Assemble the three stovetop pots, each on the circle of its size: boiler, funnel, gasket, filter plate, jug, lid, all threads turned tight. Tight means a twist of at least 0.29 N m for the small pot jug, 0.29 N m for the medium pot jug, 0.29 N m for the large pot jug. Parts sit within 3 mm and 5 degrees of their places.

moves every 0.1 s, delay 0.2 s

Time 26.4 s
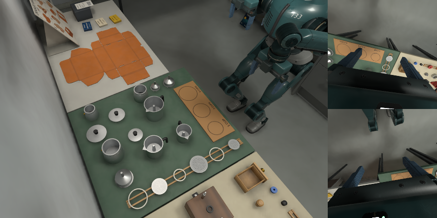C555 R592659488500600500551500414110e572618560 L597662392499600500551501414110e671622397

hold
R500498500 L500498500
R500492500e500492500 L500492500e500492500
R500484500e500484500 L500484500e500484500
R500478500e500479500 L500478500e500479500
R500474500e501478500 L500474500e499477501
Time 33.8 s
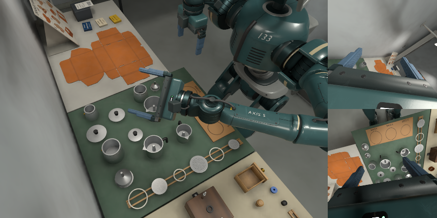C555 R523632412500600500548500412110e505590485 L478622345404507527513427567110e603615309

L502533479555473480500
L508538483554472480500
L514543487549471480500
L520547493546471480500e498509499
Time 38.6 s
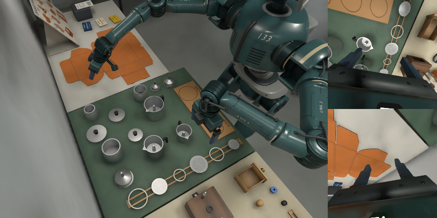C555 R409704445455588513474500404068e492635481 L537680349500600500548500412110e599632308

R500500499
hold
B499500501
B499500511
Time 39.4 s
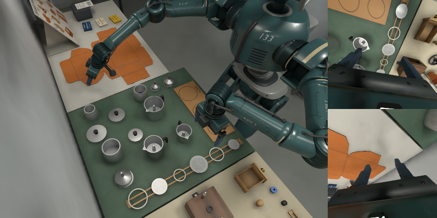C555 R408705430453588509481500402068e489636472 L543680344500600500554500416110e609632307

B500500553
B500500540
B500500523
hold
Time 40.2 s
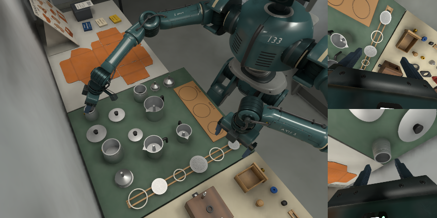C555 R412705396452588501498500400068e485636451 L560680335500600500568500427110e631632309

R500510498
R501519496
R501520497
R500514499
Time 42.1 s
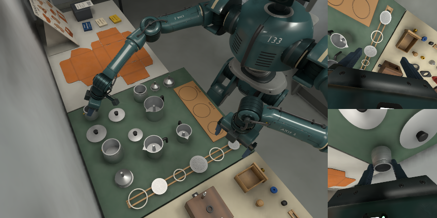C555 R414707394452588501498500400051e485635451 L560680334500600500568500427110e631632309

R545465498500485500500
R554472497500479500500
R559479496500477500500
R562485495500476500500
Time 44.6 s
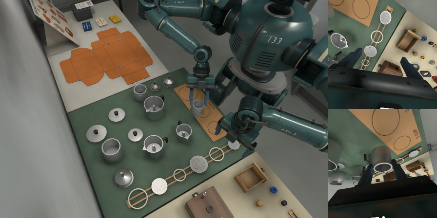C555 R538693388499588452600500497051e484622460 L560680334500600500568500427110e631632309

B500500467
B500500451
B500500443
B500500443
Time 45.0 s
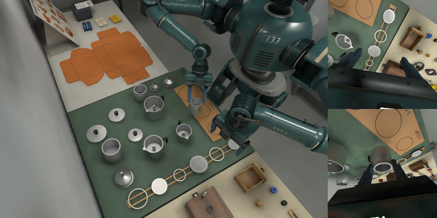C555 R534693394494588453599500488051e486622471 L552680339500600500561500421110e620632308

B500500452
B500500468
B500500485
hold
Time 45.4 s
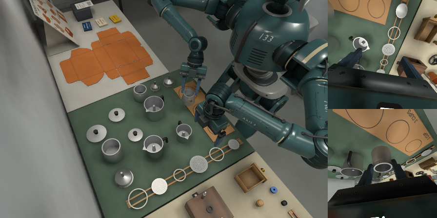C555 R528693406488588454596500474051e493622488 L538680348500600500549500413110e601632308

hold
hold
hold
R511502488
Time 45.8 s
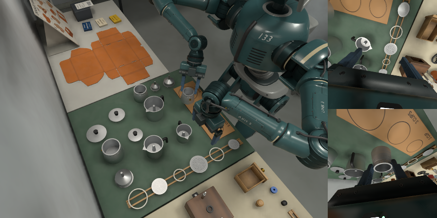C555 R528693406487588454596500473051e493622489 L538680348500600500549500413110e600632308

R524505475
R532507465
R535508462
R537509461
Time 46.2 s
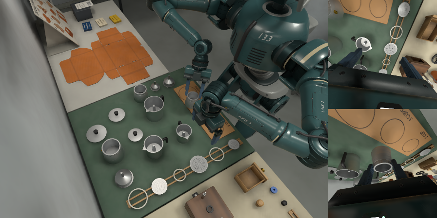C555 R537695397487588454596500473051e492624472 L538680348500600500549500413110e600632308

R537509461
R536511461499501500500
R532513465
R523515475
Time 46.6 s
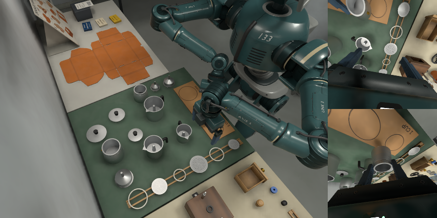C555 R553700380487588454596500472051e500631446 L538680348500600500549500413110e600632308

R514515486500500499500
R505509495
R501503499
hold
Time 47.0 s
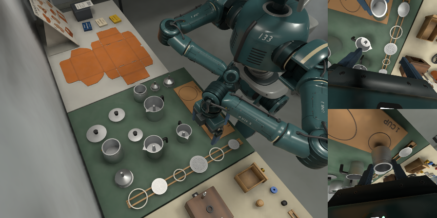C555 R560706372487588454596499472051e506636436 L538680348500600500549500413110e600632308

hold
R501503506
R503506510
R504507511
R504506508
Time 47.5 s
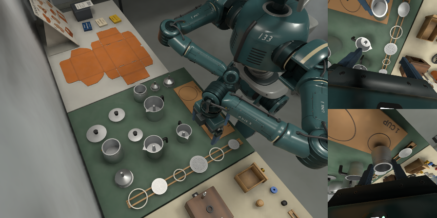C555 R560706373487588454596499472051e505636436 L538680348500600500549500413110e600632308

R502506505501500500500
R501505503
R500505501
R501506500
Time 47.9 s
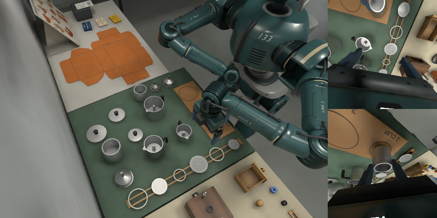C555 R561710377487588455596500472051e505638437 L538680348500600500549500413110e600632308

hold
hold
hold
R500502501500500500512
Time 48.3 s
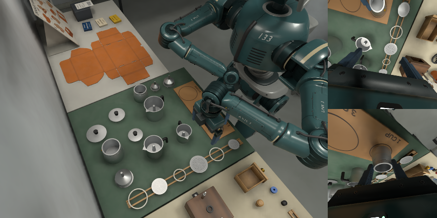C555 R561711377487588455596500472051e506639436 L538680348500600500549500413110e600632308

hold
hold
hold
R500495500 L499498503504500502460
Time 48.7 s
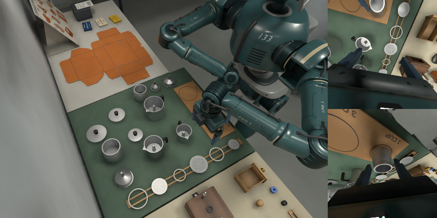C555 R562711377487588455596500472063e506640436 L538680348500600500549500413110e600632308

R500486500 L496495508512500506460
R496481503 L494493514519500510460
R489482508501501500500 L493493519522500513463
R476485519504506499464 L492494521524500514500
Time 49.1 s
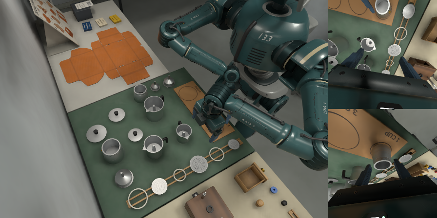C555 R561706377487588455596500472063e505636437 L536678352492598516548518414092e605635306

R461488532507512498500 L492495522525500514500
R452492541508515496500 L492495522525500514500
R450494544509515495500 L492494521525500514500
R449496544509516495500 L492494520525500514500
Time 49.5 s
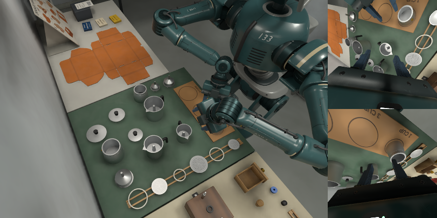C555 R546701390484592464591500458044e497630453 L533676361473582550540557428064e616642304

R450498544509516495500 L492494520525500514500e517518502
R450500544509516495500 L493494520525500514500e514520504
R450500544509516494500 L493494519526500514500e511526506
R450501543508516493500 L493494518525500514500
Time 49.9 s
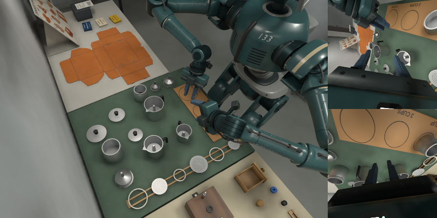C555 R524700409485597480578499438027e492626480 L530673370459551575525586455064e624651305

R450502544508517493500e508498552 L493495518525500514500
R451504544507517493500e511499543 L495497516522500513500
R452507542507516492500e511502538 L496501512517499510500
R459510536505513493500e509506526 L497502508512500506500
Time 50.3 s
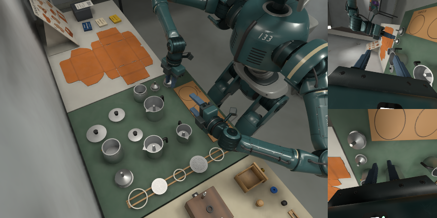C555 R503701428493600494561499420027e495625503 L527671378452512587506599489064e626665310

R471513525503508496500 L499501504505500503500e500513509
R483513514502505498500
R494507505 L500500500
hold
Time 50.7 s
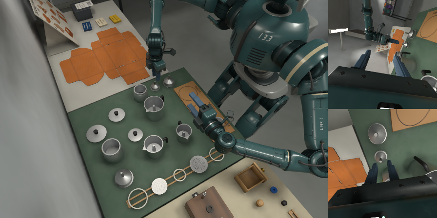C555 R489706440500600500548499413027e498628511 L526672380451500587500600500064e626672314

R500500500
hold
R500506499
R500517499
R499522499
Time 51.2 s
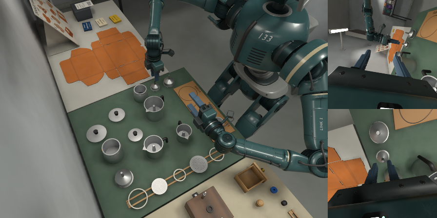C555 R489706440500600500548500412027e498628511 L526672380451500587500600500064e626672314

R499519499
R500512500
hold
hold
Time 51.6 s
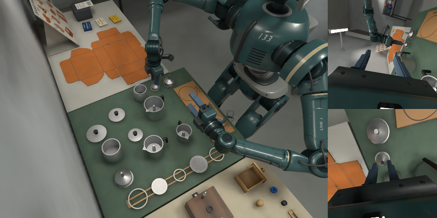C555 R488714440500600500548500412027e497631509 L526672380451500587500600500064e626672314

R500500500500500500473
hold
hold
hold
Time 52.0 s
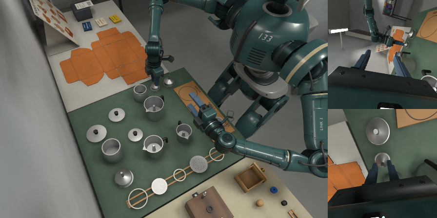C555 R489715440500600500548500412022e497632509 L526672380451500587500600500064e626672314

hold
hold
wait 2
R501481498
R503462495499500500500
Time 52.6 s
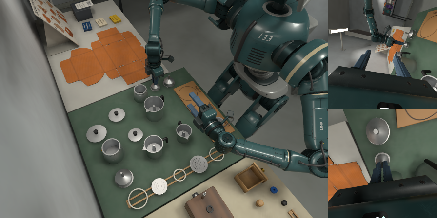C555 R489715440500600500548500412007e497632509 L526672380451500587500600500064e626672314

R506460490495502497500
R510469486489505493500
R513475480482508488500
R515476476478510485500
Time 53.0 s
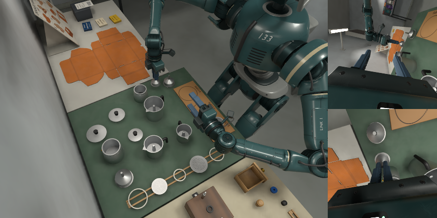C555 R491701436503600494546494412007e499628513 L526672380451500587500600500064e626672314

R516478473477510483500e508506515
R517479471477510482500e507506513
R518481471478510482500
R519482470478509480500
